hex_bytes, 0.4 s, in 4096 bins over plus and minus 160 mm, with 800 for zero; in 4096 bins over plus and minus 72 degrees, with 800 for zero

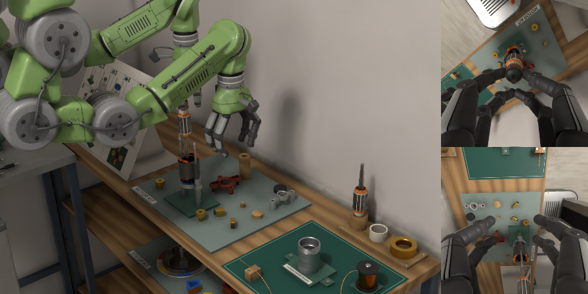R -1 684 1329, 0 100 0, -80 0 -60, 57, tips 18 -36 146, 18 37 146, -18 37 146, -18 -37 146. L -103 629 1459, 0 100 0, -1 0 100, 18, tips 18 16 146, 18 -18 146, -18 -4 146, -18 6 145. Base. Camera 927, -2 46 89, 100 5 0

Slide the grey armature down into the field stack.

8027FC8028008008008BC8008008008008008008008008008008008007F5808A22800800800F89800800800800800800800800800800800800800800800
